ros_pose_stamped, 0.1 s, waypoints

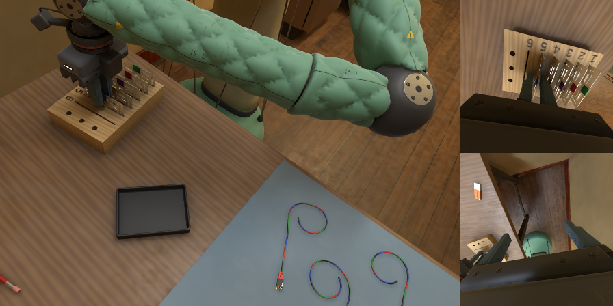R 822 -169 239, 0 0 -100, 0 -100 0, 110. L 664 161 66, 0 0 -100, -99 -13 0, 15. Camera 953 579 581, -55 -25 -80, -60 79 16
right_pose: {position: {x: 0.8223, y: -0.1693, z: 0.2387}, orientation: {x: 1.000, y: 0.000, z: -0.001, w: 0.001}}
right_gripper: {position: 0.1100}
left_pose: {position: {x: 0.6642, y: 0.1614, z: 0.0665}, orientation: {x: -0.753, y: 0.658, z: 0.000, w: 0.000}}
left_gripper: {position: 0.0147}

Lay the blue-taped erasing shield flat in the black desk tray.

right_pose: {position: {x: 0.8225, y: -0.1694, z: 0.2384}, orientation: {x: 1.000, y: 0.000, z: 0.000, w: 0.001}}
left_pose: {position: {x: 0.6646, y: 0.1622, z: 0.0665}, orientation: {x: -0.756, y: 0.654, z: -0.001, w: 0.001}}
left_gripper: {position: 0.0000}
